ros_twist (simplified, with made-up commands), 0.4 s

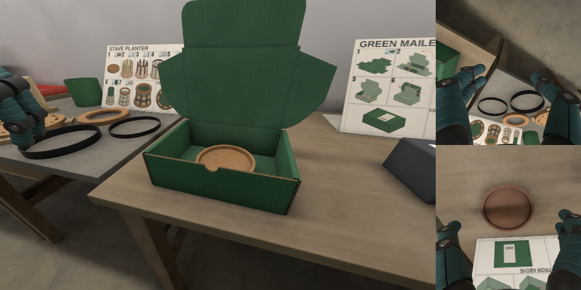R 245 -737 850, 12 -6 -99, 52 85 1, 126, tips 0 -87 138, 12 86 139, -12 86 139. L 401 203 922, 14 0 -99, 0 100 0, 75, tips 0 47 146, 12 -46 147, -12 -46 147. Base. Head -15 31. Camera 190 -23 994, 83 -22 -52, -26 -97 0

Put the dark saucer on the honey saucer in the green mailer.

right_twist: {linear: {x: 0.016, y: -0.018, z: -0.099}, angular: {x: 0.00, y: 0.00, z: 0.00}}
right_gripper: {position: 0.126}
right_thumb: {thumb_x: 0.000, thumb_y: 0.012, thumb_z: 0.010}
right_index: {index_x: 0.000, index_y: -0.012, index_z: 0.007}
right_middle: {middle_x: 0.000, middle_y: -0.009, middle_z: 0.007}
left_twist: {linear: {x: 0.000, y: 0.000, z: 0.000}, angular: {x: 0.00, y: 0.00, z: 0.00}}
left_gripper: {position: 0.075}
left_thumb: {thumb_x: 0.000, thumb_y: 0.000, thumb_z: 0.000}
left_index: {index_x: 0.000, index_y: 0.000, index_z: 0.000}
left_middle: {middle_x: 0.000, middle_y: 0.000, middle_z: 0.000}
cmd_vel: {linear: {x: 0.000, y: 0.000}, angular: {z: 0.000}}
head: {pan: 0.00, tilt: 0.00}
